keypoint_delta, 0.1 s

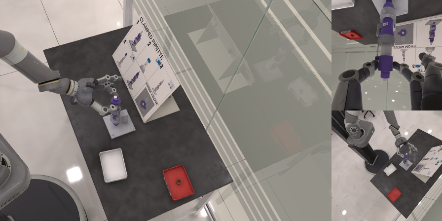R -69 1322 740, 86 51 5, -6 1 100, 33, tips 0 -32 175, 30 93 177, 0 24 178, -30 93 177. Camera 1555, 10 88 47, 99 -11 0

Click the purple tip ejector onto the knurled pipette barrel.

R500507499499500515501500485t500511497i500500500m500483494r500500500
